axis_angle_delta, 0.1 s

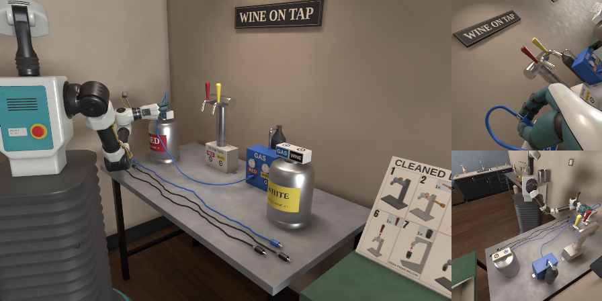R 552 -430 1045, 71 -70 2, -69 -70 16, 9, tips 16 38 122, 23 61 125, 6 63 125, -10 43 56, -22 42 51. Base. Camera -1148 -401 1363, 93 -19 -32, -20 -98 1

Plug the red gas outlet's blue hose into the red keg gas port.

position: 0.1 0.0 -0.9; rotation: -0.38 0.93 0.00 0.5; gripper: 0.0; thumb: 0.0 2.1 -1.0; index: -0.2 -1.3 -0.4; middle: -0.1 -1.5 -0.7; ring: 0.0 -0.1 0.0; little: 0.1 0.0 0.0
base: 0.0 0.0 0.0
